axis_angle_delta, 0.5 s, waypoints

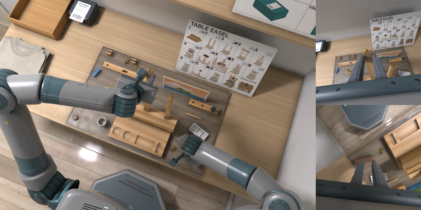R 423 -181 156, 0 0 -100, 60 80 0, 22. L 588 71 439, 67 4 -74, 7 -100 0, 25. Camera 235 -135 1455, 25 12 -96, 43 -90 0

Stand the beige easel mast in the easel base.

right position: 0.0 0.0 0.0
left position: -1.0 0.0 -4.1; rotation: -0.04 1.00 0.07 0.1; gripper: 0.0
